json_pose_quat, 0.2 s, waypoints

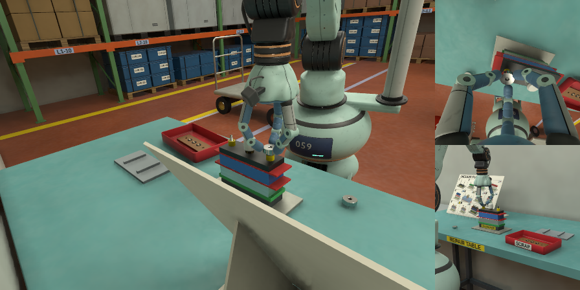R 475 33 142, 0 -1 -100, -45 -89 0, 25, tips 0 -21 145, 17 9 145, -17 12 145. Base. Camera 898 211 357, -74 -52 -42, -55 83 -7
{"arm": {"position": [0.475, 0.033, 0.142], "rotation": [0.003, 0.972, -0.233, 0.001], "gripper": 0.025, "thumb": [0.000, -0.021, 0.145], "index": [0.017, 0.009, 0.145], "middle": [-0.017, 0.012, 0.145]}, "base": [0.000, 0.000, 0.000]}

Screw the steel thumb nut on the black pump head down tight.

{"arm": {"position": [0.475, 0.033, 0.153], "gripper": 0.024, "middle": [-0.016, 0.011, 0.145]}}
